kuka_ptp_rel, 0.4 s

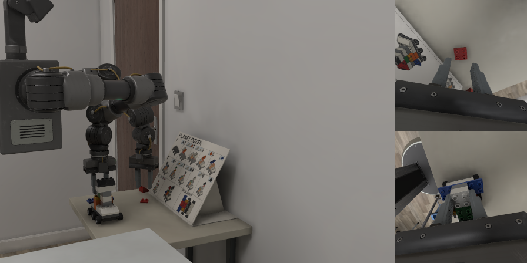R joints 90 -9 -115 117 -67 -11 -52, 318 2 93, 0 0 -100, 100 -7 0, 31. L joints 95 -4 -129 83 -51 9 -144, 517 34 72, 0 0 -100, -61 79 0, 39. Torso joints 798. Base. Camera -253 -1456 571, 56 81 -16, 82 -57 1

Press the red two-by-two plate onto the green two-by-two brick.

R: PTP_REL {A1 2.73, A2 0.37, A3 2.47, A4 2.89, A5 -1.03, A6 2.07, A7 3.03}
R: GRIP(45.7)
L: PTP_REL {A1 -3.37, A2 0.12, A3 1.37, A4 -2.53, A5 -1.53, A6 -1.93, A7 9.77}
L: GRIP(47.8)
